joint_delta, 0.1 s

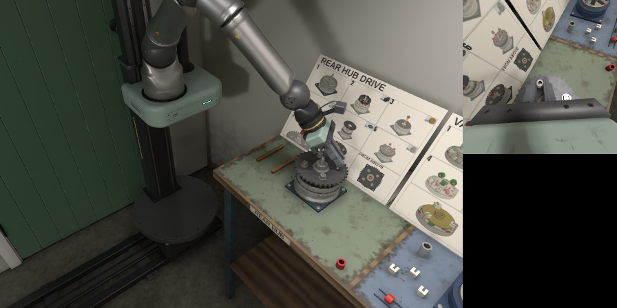R joints 10 41 28 100 -27 4 1, 690 171 926, 57 33 -75, 51 -86 0, 13. Torso joints 511. Base. Camera 1063 -514 1559, -59 48 -65, 62 78 1

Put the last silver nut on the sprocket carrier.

R495503493504500491501495
